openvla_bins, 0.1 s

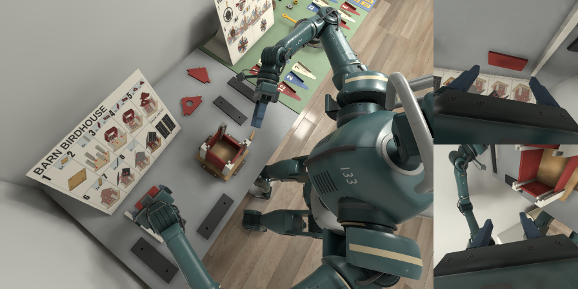R 126 -67 667, -23 96 14, 2 -14 99, 59. L -232 193 716, -46 1 89, -64 68 -34, 108. Base. Camera 819, 10 -37 -92

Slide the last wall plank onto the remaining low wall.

128 128 128 128 128 128 136 125 130 136 128 128 128 249 128 128 128
